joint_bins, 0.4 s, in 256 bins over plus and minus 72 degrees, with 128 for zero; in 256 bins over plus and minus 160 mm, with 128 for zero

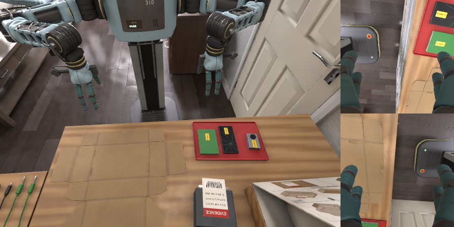R joints 92 60 -84 114 94 -97 -125, 433 -230 999, 0 0 -100, -100 0 0, 112, tips 19 -66 131, 19 66 131, -19 66 131, -19 -66 131. L joints 94 60 -85 114 95 -97 -125, 434 228 1000, 0 0 -100, 100 0 0, 112, tips 19 66 131, 19 -66 131, -19 -66 131, -19 66 131. Torso joints 683. Base. Camera 939 -8 1478, -60 10 -79, 16 99 0

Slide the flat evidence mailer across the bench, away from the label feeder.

128 128 128 128 128 128 129 255 128 128 128 128 128 128 128 128 128 128 128 128 128 129 128 128 128 128 128 255 128 128 128 128 128 128 128 128 128 128 128 128 128 151 60 121
